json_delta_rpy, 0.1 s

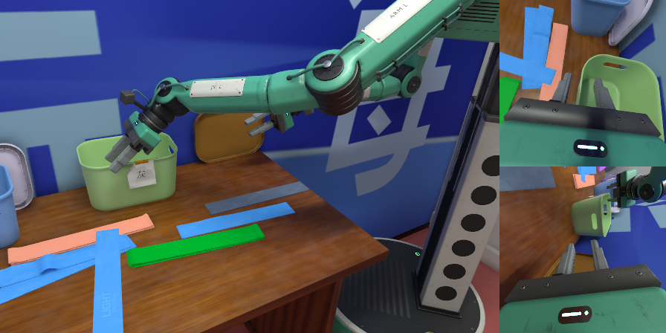R 549 171 148, 70 61 -37, 28 24 93, 29. L 806 471 141, 57 45 -69, 65 -76 5, 40. Camera 313 1194 593, 20 -86 -48, -97 -25 5

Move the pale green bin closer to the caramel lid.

{"left": {"position": {"x": 1.9, "y": 1.7, "z": -6.8}}}
